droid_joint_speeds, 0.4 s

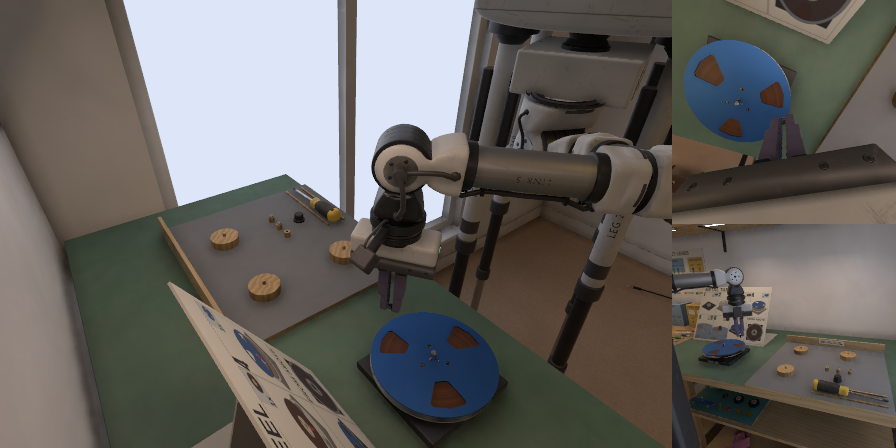R joints -47 105 82 109 73 92 -81, 693 -78 108, 0 0 -100, 30 -95 0, 7. Torso joints 548. Camera 1074 124 520, -66 -52 -55, -61 79 -1

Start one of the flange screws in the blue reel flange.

[-0.24, -0.02, 0.11, -0.12, 0.05, -0.06, 0.26, 1.00, 0.000]
